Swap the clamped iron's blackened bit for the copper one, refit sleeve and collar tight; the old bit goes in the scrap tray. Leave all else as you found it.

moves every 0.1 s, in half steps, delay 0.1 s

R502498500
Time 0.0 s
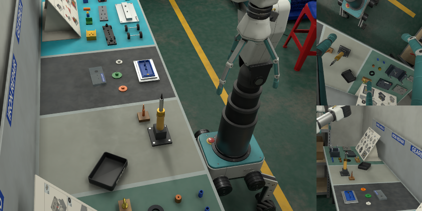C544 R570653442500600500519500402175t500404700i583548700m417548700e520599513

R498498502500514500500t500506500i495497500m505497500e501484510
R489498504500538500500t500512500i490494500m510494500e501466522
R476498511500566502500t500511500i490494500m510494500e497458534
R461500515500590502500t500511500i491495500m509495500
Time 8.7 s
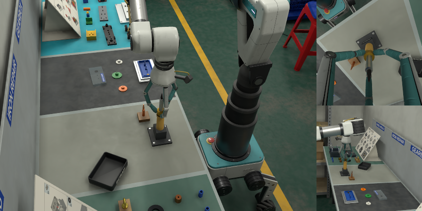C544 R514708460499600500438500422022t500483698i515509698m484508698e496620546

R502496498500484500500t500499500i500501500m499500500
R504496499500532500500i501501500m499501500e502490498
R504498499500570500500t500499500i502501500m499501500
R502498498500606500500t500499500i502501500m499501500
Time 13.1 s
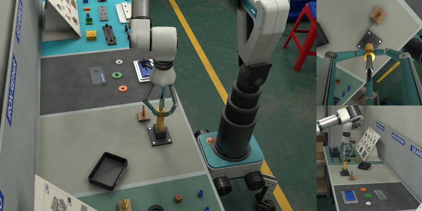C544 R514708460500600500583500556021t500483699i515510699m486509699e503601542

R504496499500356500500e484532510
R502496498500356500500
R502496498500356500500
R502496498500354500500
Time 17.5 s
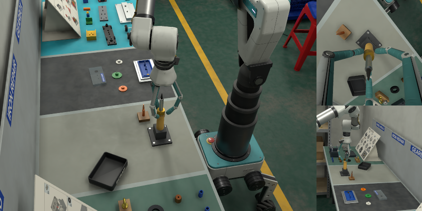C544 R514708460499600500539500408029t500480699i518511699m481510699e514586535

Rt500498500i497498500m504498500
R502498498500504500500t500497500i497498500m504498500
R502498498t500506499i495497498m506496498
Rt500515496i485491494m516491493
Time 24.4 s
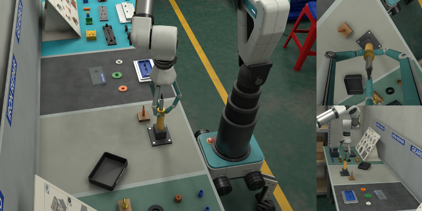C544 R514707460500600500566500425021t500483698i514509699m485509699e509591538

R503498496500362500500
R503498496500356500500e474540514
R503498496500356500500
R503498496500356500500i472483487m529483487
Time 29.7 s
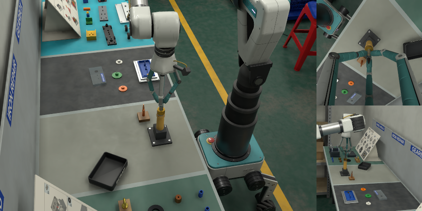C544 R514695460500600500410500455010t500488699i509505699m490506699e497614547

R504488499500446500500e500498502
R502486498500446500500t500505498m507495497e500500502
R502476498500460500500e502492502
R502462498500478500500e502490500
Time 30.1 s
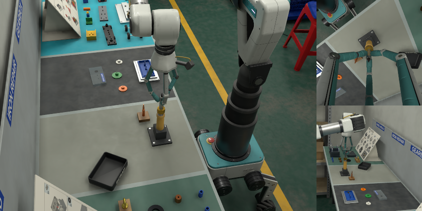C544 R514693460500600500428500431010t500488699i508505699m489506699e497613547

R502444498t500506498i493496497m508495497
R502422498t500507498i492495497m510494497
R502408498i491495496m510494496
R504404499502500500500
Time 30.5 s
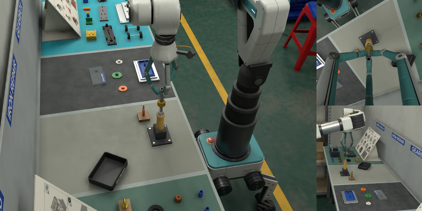C544 R514681460500600499431500428009t500488699i508505699m490506699e498608548

R492422497502502500500m510494496
R473448492502506500500
R447486488500512500500
R425522485500518500500e497514493
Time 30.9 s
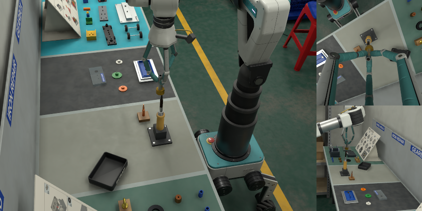C544 R510671459500600500428500430009t500488699i508505699m490506699e500604547

R414556481500520500500
R414580481500522502500
R426596483500522502500
R437606487500522502500
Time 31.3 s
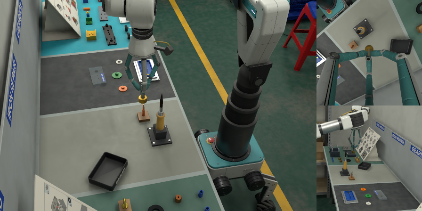C544 R496681456500600500421500439009t500488699i508505699m490506699e499608546

R451616489500522502500
R461620492500522502500t500508497i492495497
R471622494500522502500
R479622495500522502500
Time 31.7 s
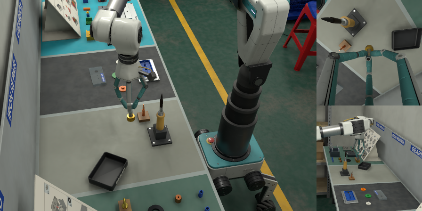C544 R486705455500600500413500452009t500489699i508505699m490506699e496623543

R486614496500520502500
R494598497500516502500
R500574498498512500500
R502550498
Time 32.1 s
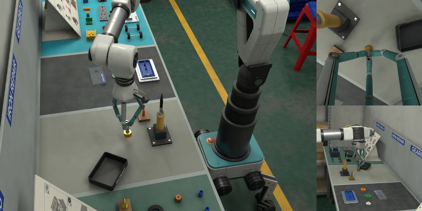C544 R484722454500600501408500460009t500489699i508505699m490506699e496631541

R502534500
R502526500
R502520498t500503499i496497499m505496498
Rt500499500i500500501m500500501
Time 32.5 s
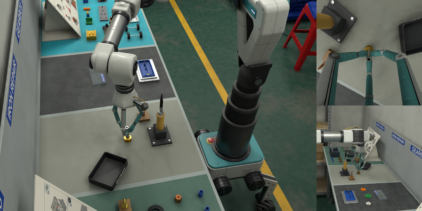C544 R484729454500600500407500462009t500488699i509505699m490506699e496636541

Ri501500500m499501500
Rt500499500i501501500m499501500
R502500500t500498500i502501499m498501499
Rt500497500i502502500m498501500
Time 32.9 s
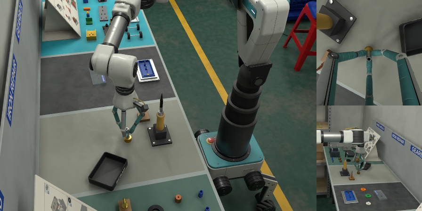C544 R484729454500600500407500462014t500486699i510506699m488507700e496637541

Rt500494500i507504500m495503500
hold
Rm497502500
Rt500499501
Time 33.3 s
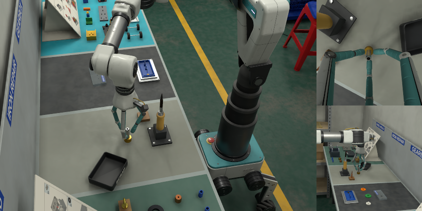C544 R484730454500600500407500462027t500480700i517510699m482510700e496637541

Rm499500500
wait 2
R502478498
R502458498
R504430499e502456502
R508412501t500503500i498499500m503499500e501446504
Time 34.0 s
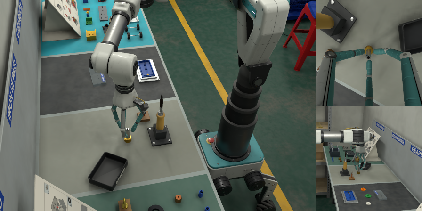C544 R484727454500600500407500462027t500480700i517510699m482510700e496635541

R516390500502502500500t500505499i495497499m505497499
R526378504502504500500t500502500i499499500m502499500
R542372506500506500500i500500501
R555376510500508500500
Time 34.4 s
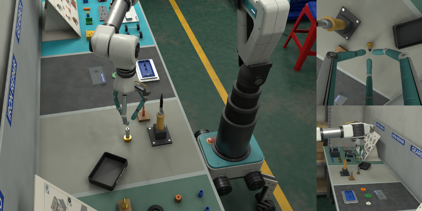C544 R486709455500600500407500463020t500484699i514508699m486508699e496624543

R573386513500510500500
R587400515502510500500
R599422516502508500500
R603444517502506500500
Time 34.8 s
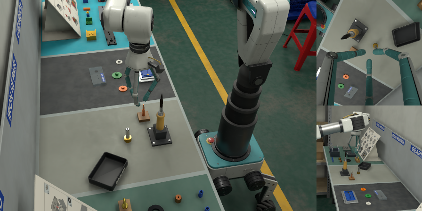C544 R500687457499600500405499469022t500483700i515509700m485509700e498610547

R585480514500504498500
R559512509
R532542505500502498500e496516497
R514558502t500504500i496498500m503498500e492522497
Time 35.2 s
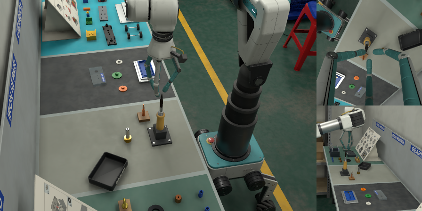C544 R513684460500600500404500471022t500483700i515509700m485509700e498608547

R506560499t500506500i494497500m504497500
R502552498t500506500i494497500m505497500
R502536498t500506500i494497500m505497500
Rt500506500i494497500m505498500
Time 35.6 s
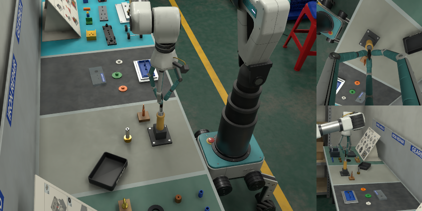C544 R514694460500600500404500471009t500489700i509506700m490506700e497612547

Rt500502499i497498498m502499499
Rt500505497i492495496m508496496
Rt500505497m508495496
hold
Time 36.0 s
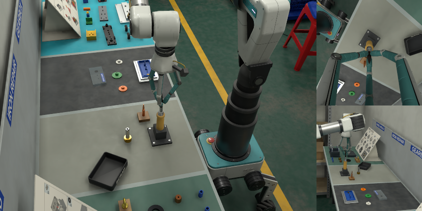C544 R514695460500600500404500471007t500491699i508505700m491506700e497612547

hold
R502484498
R502466498
R502450498
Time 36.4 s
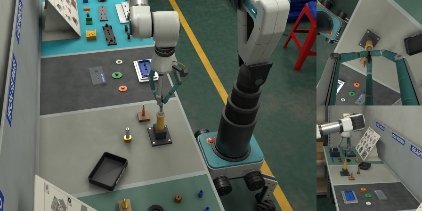C544 R514694460500600500404500471006t500491699i508504700m491505699e497611547

R499446494
R483458477
R464478458
R442500439492502503500
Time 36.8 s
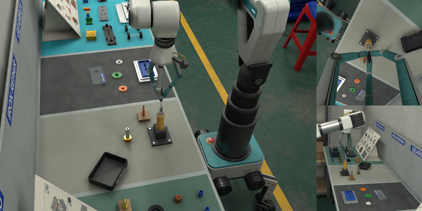C544 R513687459500600500404500471006t500491699i508504700m491505699e498609546

R430514425483504506500
R421526420470506510500
R421532420464508513500
R420542422458508514500i492497497m506494498
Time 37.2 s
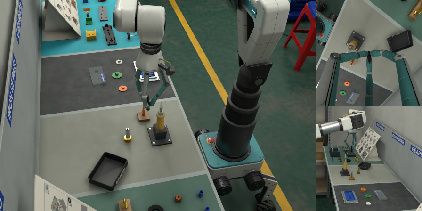C544 R499689444497599489404494474006t500491699i507504700m491505699e498615542

R422548422458510514500e486550516
R424556424462508511500e489556506
R426562425468506510500t500505499i494496498m508496497
R428570425479504505500
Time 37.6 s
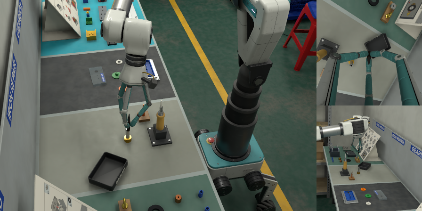C544 R484698430489593466403482482006t500491699i506505699m489504700e496624542

R434578428489502504500
R446586438
R459590452
R474580470
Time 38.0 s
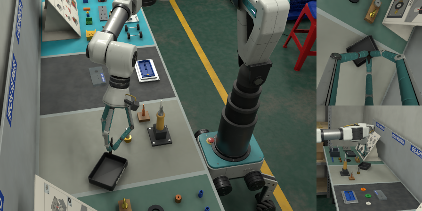C544 R474710418487591460403479485006t500491699i507505700m490505700e498634534

R486562484
R497534493
hold
hold
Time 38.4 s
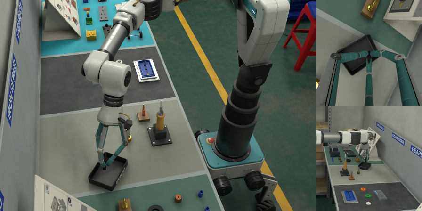C544 R470722414486591460403479485006t500491699i507505700m490505700e501642529

hold
hold
R502498500
Ri494496497m509495496
hold
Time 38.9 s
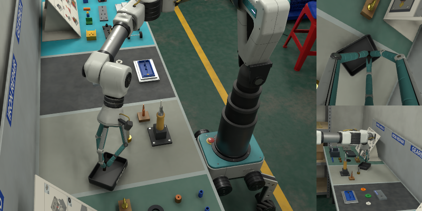C544 R470722414486591460404479485006t500491699i507505700m490505700e501642529

R502498502
hold
hold
hold
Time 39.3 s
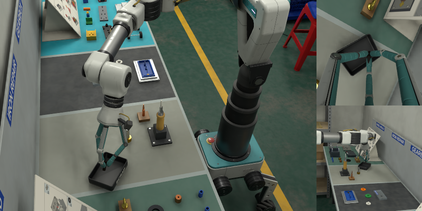C544 R470722415486591460403479485006t500491700i507505699m491505699e501642529

hold
R504512499i495496498m508495497
R504526499
R504540499
R502542500
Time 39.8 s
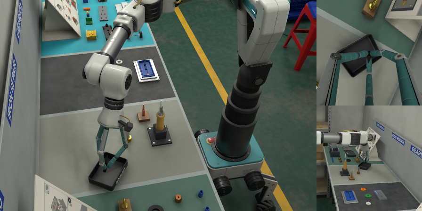C544 R470726414486591460403479485006t500491700i508504700m491505699e501644529

R502542500
R502540500t500504499i496498499m506496498
R502526500t500501499i499499499m502499499
Rt500499500i501500500m499500500
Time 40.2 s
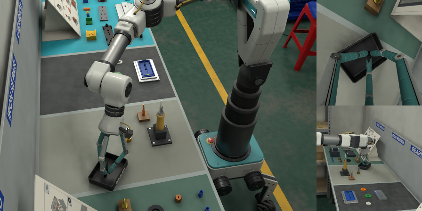C544 R470733415486591460403479485007t500490700i508504700m491505699e502649528

Rt500499500i501500500m499501500
Rt500498500i501501500m498501500
R502500498t500497500i502501500m498501500
Rt500494500i505503500m495502500
